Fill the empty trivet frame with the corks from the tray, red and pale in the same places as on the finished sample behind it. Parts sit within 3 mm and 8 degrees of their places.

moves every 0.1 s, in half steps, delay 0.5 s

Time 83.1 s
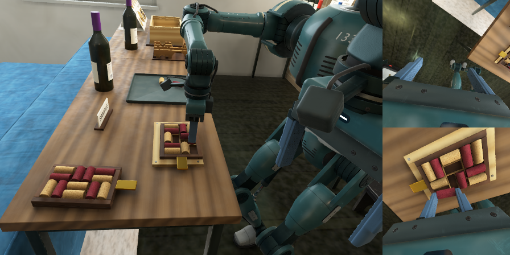C534 R510606395500600500501500600044e507541470 L541555300500600500463500593110e616498306

R500512500
R500522500
R500528500
R498526499
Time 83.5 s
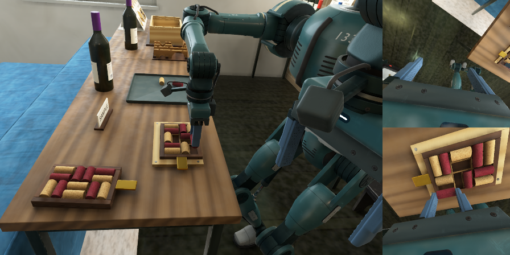C534 R511606393500600499491501600044e507542468 L541555300500600500463500593110e616498306

R498520499
R500514500502500501511
hold
R500504500
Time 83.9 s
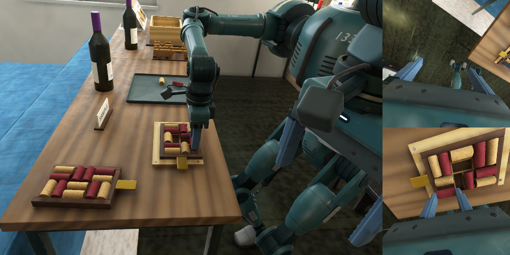C534 R511609393500600499491501600044e507543468 L541555300500600500463500593110e616498306

hold
hold
hold
R500482509
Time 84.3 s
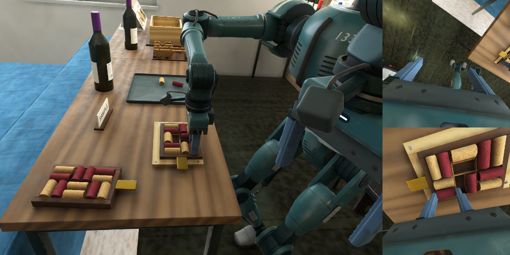C534 R511613393500600500491500600050e507545467 L541555300500600500463500593110e616498306

R498464521500498500500e497474525
R494458544498490499500e498470546
R491462564500482500500
R485470584500476500500
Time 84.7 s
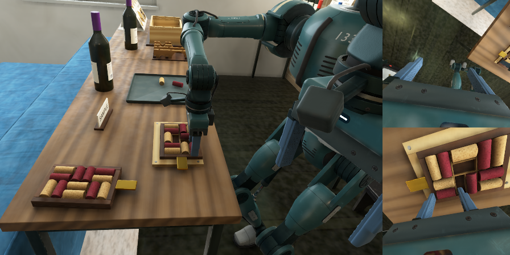C534 R511613393500600500491500600055e507545467 L541555300500600500463500593110e616498306

R484476597500474500500
R485484604500474500500
R485488604501472498500
R485494604501472498500
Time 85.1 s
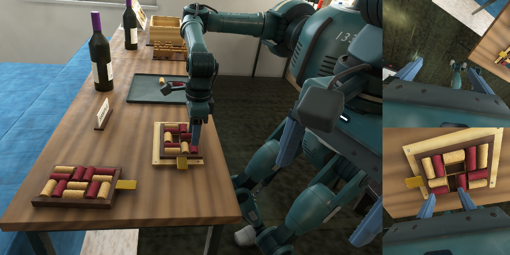C534 R510607399500600499486501599055e507541472 L541555300500600500463500593110e616498306

R485496604500474500500
R485500604502474501500
R485500604502472501500e551496587
R485504604501472498500
